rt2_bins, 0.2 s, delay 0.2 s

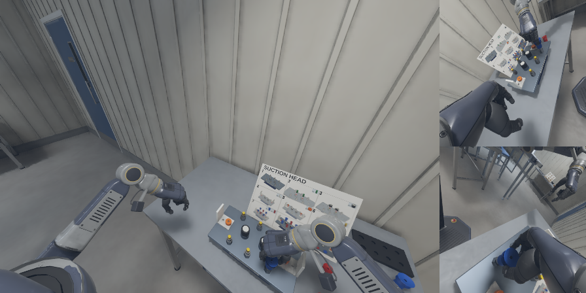R 375 -96 161, 3 -3 -100, -8 100 -3, 23, tips 15 19 125, 15 72 126, 7 43 72, -10 40 64, -22 39 58. L 423 273 242, 0 0 -100, -50 87 0, 22, tips 15 -21 124, 15 -73 125, 6 -43 74, -10 -40 66, -21 -39 60. Base. Camera 120 23 765, 82 21 -54, 25 -97 0

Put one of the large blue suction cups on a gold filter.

0 128 128 124 128 128 128 200 128 128 128 128 128 128 128 128 128 128 128 128 128 128 128 128 128 128 128 128 128 197 128 128 128 128 128 128 128 128 128 128 128 128 128 128 128 128 128 128
